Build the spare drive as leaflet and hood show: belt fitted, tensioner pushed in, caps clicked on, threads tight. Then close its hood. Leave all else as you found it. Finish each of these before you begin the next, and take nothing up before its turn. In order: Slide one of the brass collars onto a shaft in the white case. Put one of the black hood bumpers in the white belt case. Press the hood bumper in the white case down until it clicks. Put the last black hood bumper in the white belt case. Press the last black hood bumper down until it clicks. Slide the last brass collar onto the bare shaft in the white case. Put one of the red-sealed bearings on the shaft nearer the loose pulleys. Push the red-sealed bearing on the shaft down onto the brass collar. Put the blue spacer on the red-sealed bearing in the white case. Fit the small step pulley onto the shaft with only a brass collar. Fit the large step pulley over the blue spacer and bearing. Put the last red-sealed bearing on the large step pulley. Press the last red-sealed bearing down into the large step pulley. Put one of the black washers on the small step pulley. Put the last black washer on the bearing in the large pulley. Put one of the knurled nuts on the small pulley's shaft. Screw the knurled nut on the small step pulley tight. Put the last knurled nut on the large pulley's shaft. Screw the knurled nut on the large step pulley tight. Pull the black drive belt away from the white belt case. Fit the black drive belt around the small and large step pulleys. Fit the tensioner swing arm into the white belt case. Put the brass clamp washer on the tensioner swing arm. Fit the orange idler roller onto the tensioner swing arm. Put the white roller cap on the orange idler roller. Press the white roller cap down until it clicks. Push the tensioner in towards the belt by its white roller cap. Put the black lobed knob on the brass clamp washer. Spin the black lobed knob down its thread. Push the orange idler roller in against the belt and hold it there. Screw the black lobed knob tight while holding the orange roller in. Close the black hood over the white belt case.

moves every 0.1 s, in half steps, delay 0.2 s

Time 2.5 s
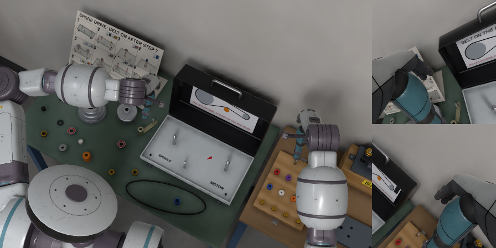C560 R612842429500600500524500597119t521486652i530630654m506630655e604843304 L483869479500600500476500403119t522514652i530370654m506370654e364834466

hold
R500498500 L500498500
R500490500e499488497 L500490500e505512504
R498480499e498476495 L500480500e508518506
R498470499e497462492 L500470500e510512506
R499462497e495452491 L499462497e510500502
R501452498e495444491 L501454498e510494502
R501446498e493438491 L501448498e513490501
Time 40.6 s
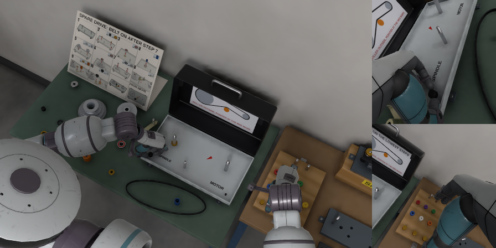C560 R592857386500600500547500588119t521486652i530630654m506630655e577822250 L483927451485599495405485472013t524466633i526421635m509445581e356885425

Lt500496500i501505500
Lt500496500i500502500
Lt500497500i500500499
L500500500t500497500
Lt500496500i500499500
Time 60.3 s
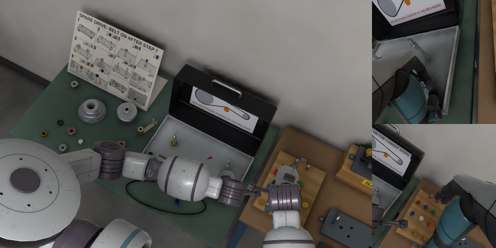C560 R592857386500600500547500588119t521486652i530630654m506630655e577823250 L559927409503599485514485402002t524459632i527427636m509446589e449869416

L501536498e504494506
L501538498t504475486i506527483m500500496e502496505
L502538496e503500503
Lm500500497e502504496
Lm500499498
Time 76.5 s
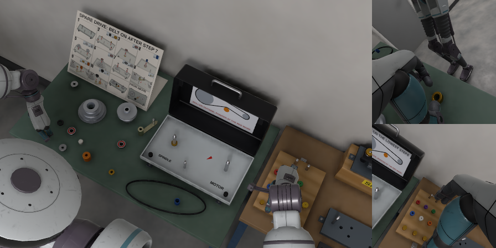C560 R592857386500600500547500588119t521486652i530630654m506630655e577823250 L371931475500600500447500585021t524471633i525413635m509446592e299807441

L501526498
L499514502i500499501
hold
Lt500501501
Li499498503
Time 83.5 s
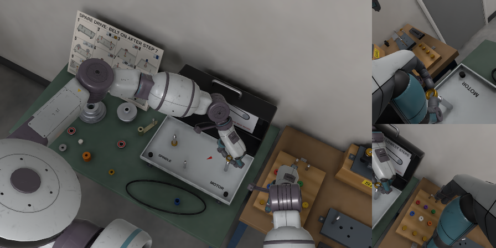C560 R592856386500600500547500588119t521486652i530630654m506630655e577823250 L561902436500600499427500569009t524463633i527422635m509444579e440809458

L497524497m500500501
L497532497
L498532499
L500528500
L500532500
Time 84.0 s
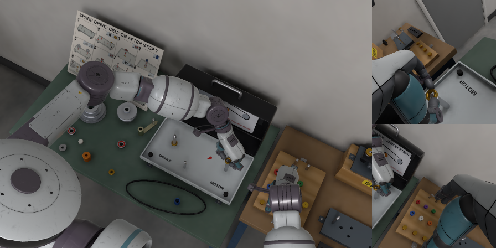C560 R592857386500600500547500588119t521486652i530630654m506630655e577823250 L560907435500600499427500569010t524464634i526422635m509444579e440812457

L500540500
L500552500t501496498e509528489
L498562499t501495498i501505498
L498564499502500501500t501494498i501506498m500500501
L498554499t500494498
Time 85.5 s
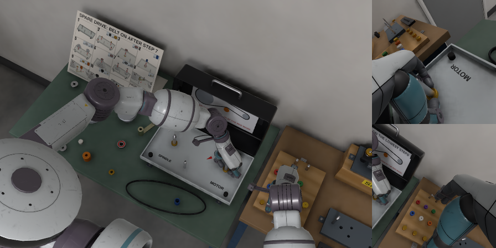C560 R592857386500600500547500588119t521486652i530630654m506630655e577823250 L561927436499600499427500569015t525466633i526419634m508443577e443827451

Li500499501m500501516
Lm500499514
Lm500499511
Lm500498508
hold
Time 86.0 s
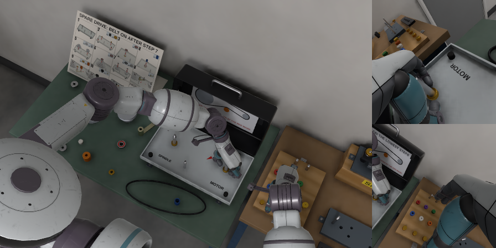C560 R592857387500600500547500588119t521486652i530630654m506630655e577823250 L560927436499600499427500568020t524470633i525413635m509446593e443827452

Lm500498502
L498488495t500503500i499497500
L500456494t500505500i499495500m500498500e494462515
L500420494m500498499e490438524
L498392495501502498500m500500498e484422528
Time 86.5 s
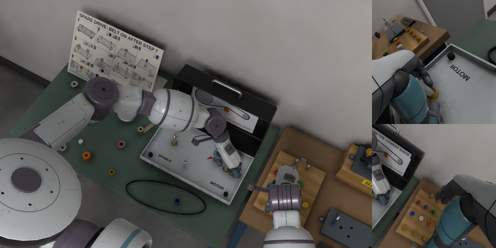C560 R592857387500600500547500588119t521486652i530630654m506630655e577823250 L560926436499600499427500568023t524472633i525412635m508444601e442827452

L480398501501506498500m500501497e472430532
L448422515500514500500m500503494e450450538
L418452526497520501500e429472542
L399476534497522503500e418486542
L393488534497522501500e414494536
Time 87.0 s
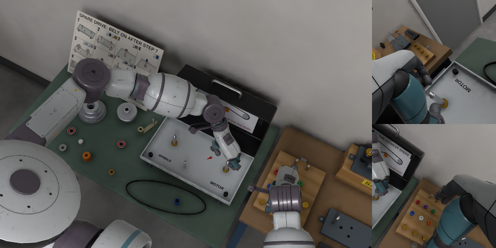C560 R592857386500600500547500588119t521486652i530630654m506630655e576823250 L554904437500600501432500573028t524475633i524408635m508445595e436811459

L390498530497520501500m500500499e413500531
L390502530497520501500e416500526
L390508530498520504500e419504523
L391514533498518504500e419506518
L393518534498516504500e420506515
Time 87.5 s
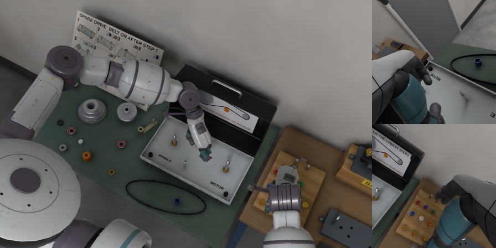C560 R592857386500600500547500588119t521486652i530630654m506630655e576823250 L527902445500600499446501584028t524475633i524408635m509446593e415808469

L393520534499516502500e419504512
L392524531499516502500e421506508
L392528531499514502500e422508506
L396526533499512502500e423506503
L395528534499512502500e424506501
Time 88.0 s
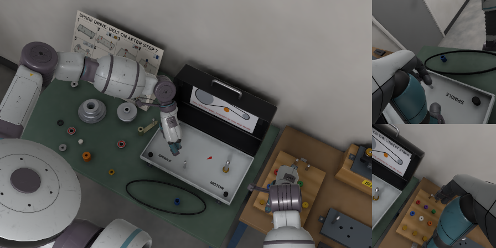C560 R592857386500600500547500588119t521486652i530630654m506630655e576823250 L500907453500600499458500591028t524475633i524408635m509446593e393810473

L395528534499512502500e425506499
L397528535500510500500e426504495
L399528536500508500500e427504494
L403530536502508501500e434504492
L417534528502508501500e447510491
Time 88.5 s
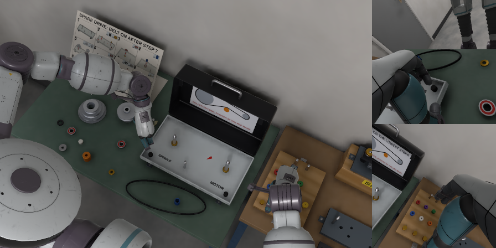C560 R592857386500600500547500588119t521486652i530630654m506630655e576823250 L474913462500600499467501594028t524475633i524408635m509446593e373811473

L441526521e464508494
L471512512499502502500
hold
hold
L503500499
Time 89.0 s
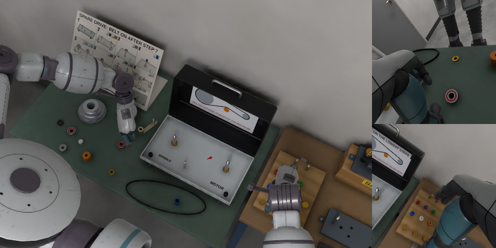C560 R592857386500600500547500588119t521486652i530630654m506630655e577823250 L458919468500600500471500596028t524475633i524408635m509446593e361813471

hold
L492518494
L481538488
L473558482e488526493
L473562482e490526492
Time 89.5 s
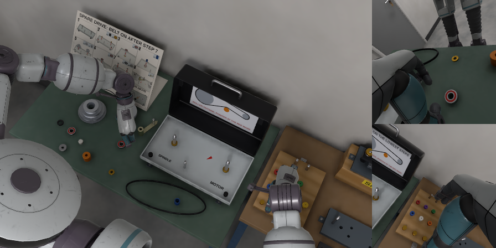C560 R592857386500600500547500588119t521486652i530630654m506630655e577823250 L458920467500600500471500596028t524475633i524408635m509446593e361813471

L481554488e496522494
L490542494e502520494
L497534497e506518496
L501528498e508516497
L500520500e507512499
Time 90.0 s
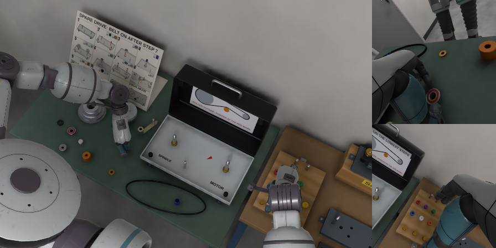C560 R592857386500600500547500588119t521486652i530630654m506630655e577823250 L453934464500600500471500596028t524475633i524408635m509446593e360820469

hold
hold
L499514502
hold
Li499499503
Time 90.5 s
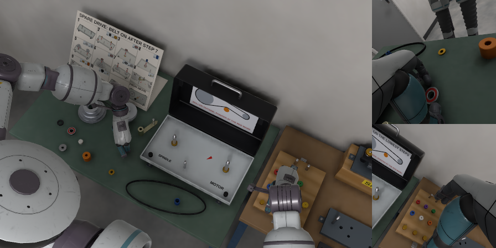C560 R592857386500600500547500588119t521486652i530630654m506630655e577822250 L453936464500600499471501596027t524475633i525409634m509446593e361821469

L497510501t500501501
L497506503t500498501i500501502
Lt500495500i500504501
hold
Lt500496500
Lt500497500i500504501
hold
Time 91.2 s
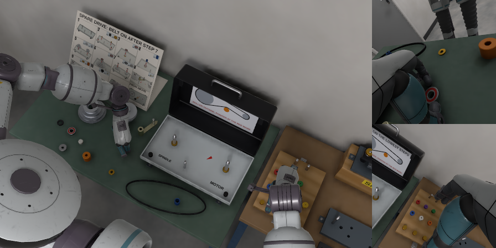C560 R592857386500600500547500588119t521486652i530630654m506630655e577823250 L453936464500600499471501596023t524472633i525411634m509446593e360821469

Lt500498500i500504501
Lt500498500i500504501
Lt500498500
Lt500500499i500500501
Lt500497499i500503500m500500497
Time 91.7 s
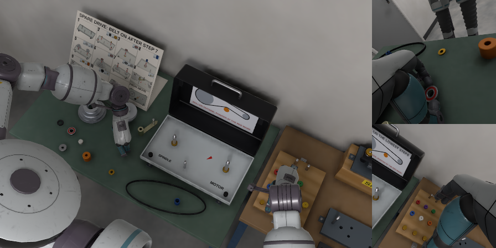C560 R592857386500600500547500588119t521486652i530630654m506630655e577822250 L453936464500600499471500596018t524469633i526416634m509446593e360821469

Lt501494498i501506498m500501496
Lm500500496
Lt501493498i501507498m500500496
Li501507499m500500496
Lm500500496
Lm500500496
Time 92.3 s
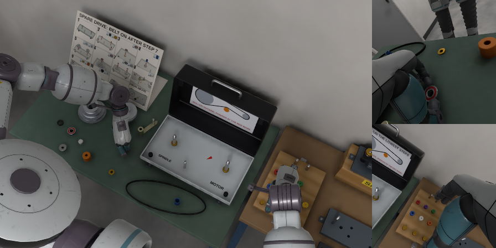C560 R592857386500600500547500588119t521486652i530630654m506630655e577822250 L453936464500600500471500596015t524467632i526417633m509446587e360821469

Lm500500496
L499494502
L500478500m500500497
L515450500501498498500e495472507
L536428502501494498500m500499498e504462510
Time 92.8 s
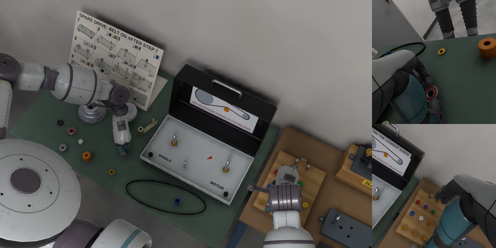C560 R592857386500600500547500588119t521486652i530630654m506630655e577822250 L453935464500600500471500596015t524467633i526417634m509446582e360821469

L564422503500490500500t500496499i501505498m500499498e526466511
L584434500497490501500t500495499i501506498m500499499e549476512
L601444501498488499500i501507498e566484512
L607454503500488500500t501493498e573488511
L606458505500486500500e574490509
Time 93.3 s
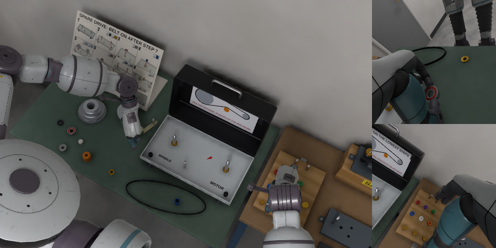C560 R592856386500600500547500588119t521486652i530630654m506630655e577822250 L467918464500600499465501594016t524467633i526417635m509445579e364814471

L609458504500486500500t501495498i501505498e578490506
L608462501500486500500t500497499i500504499e579492502
L607466497501486498500t500496498e580490501
L597476495501486498500t500495498i501506498
L582486495503488499500t500494498i501507497
